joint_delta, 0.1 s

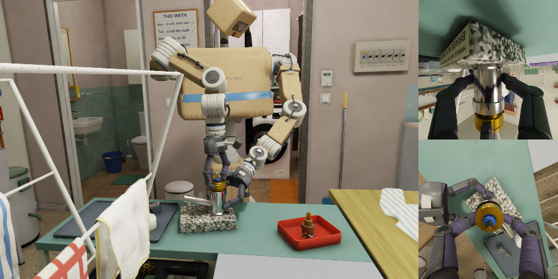R joints 100 1 -131 64 -54 25 -155, 480 -151 134, 2 1 -100, 68 -74 0, 44, tips 0 -28 146, 0 32 146. L joints 47 -6 -97 48 8 -7 -30, 480 -149 61, 54 -73 -42, 80 59 0, 44, tips 0 29 145, 0 -31 146. Torso joints 611. Base. Camera 1307 -333 448, -96 19 -21, 20 98 -3

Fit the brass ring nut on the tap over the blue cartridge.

R473502555464440470703485t500522492i500466488 L499499499494497502500485t500468486i500546478 B500500500
